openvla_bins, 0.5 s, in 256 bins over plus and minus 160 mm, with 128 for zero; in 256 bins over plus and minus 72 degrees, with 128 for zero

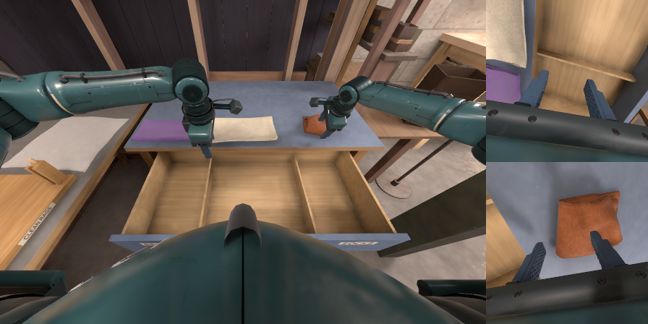R 323 -140 656, 4 29 96, 4 -96 29, 70. L -100 -50 486, -1 47 88, -1 88 -47, 56. Base. Head 0 50. Camera 1242, 0 -64 -77

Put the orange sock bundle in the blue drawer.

128 141 149 129 128 128 64 128 128 128 128 128 128 129 128 128 128 128 128
